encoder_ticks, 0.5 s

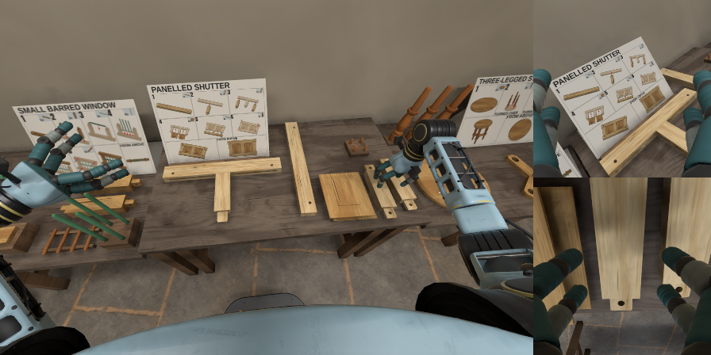R joints 20 43 -6 76 43 -96 87, 469 -469 88, 0 0 -100, -3 -100 0, 64, tips 18 -40 131, 19 40 131, -19 40 131, -19 -41 131. L joints -11 12 44 129 -87 74 -154, 436 316 361, 80 -60 -7, -60 -76 -25, 112, tips 19 66 131, 19 -66 131, -19 -66 131, -19 66 131. Torso joints 788. Base. Camera 123 -8 677, 56 -6 -83, -10 -100 0
2277,2542,1981,2918,2536,956,3036,64,18,-40,131,19,40,131,-19,40,131,-19,-41,131,1919,2189,2544,3516,1058,2889,295,112,19,66,131,19,-66,131,-19,-66,131,-19,66,131,788,0,0,2048

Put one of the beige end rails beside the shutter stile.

2284,2524,1966,2881,2522,987,3027,63,18,-40,131,19,39,131,-19,40,131,-19,-39,131,1920,2189,2544,3516,1058,2889,295,112,19,66,131,19,-66,131,-19,-66,131,-19,66,131,788,0,0,2048
